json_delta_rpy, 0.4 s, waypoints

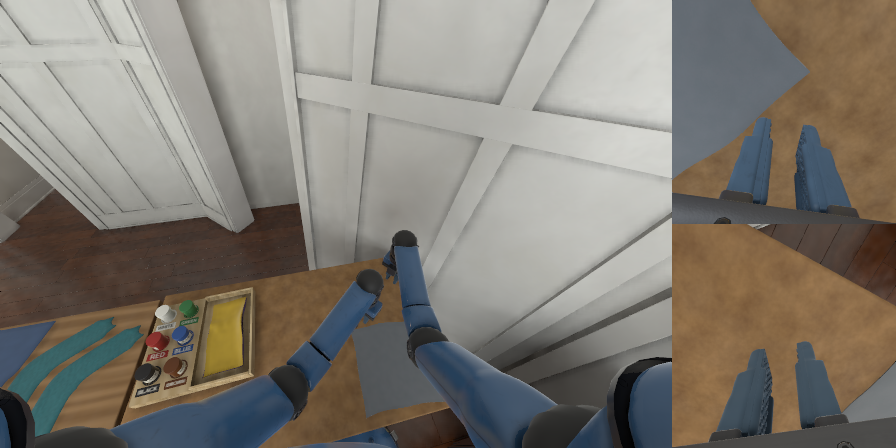R 607 -245 92, 0 0 -100, -68 -73 0, 22. L 459 -109 91, 0 0 -100, 68 73 0, 22. Base. Camera 132 -3 875, 71 -3 -71, -4 -100 0

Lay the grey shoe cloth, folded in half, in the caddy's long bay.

{"right": {"position": {"x": -138.5, "y": -38.6, "z": -15.3}, "rotation": {"roll": 0.1, "pitch": -0.1, "yaw": -21.6}, "grip": 0.53}, "left": {"position": {"x": -76.7, "y": 6.5, "z": -14.9}, "rotation": {"roll": -0.1, "pitch": 0.1, "yaw": -21.6}, "grip": 0.54}, "base": {"forward": 0.1, "left": 0.2, "turn_left": 0.0}}
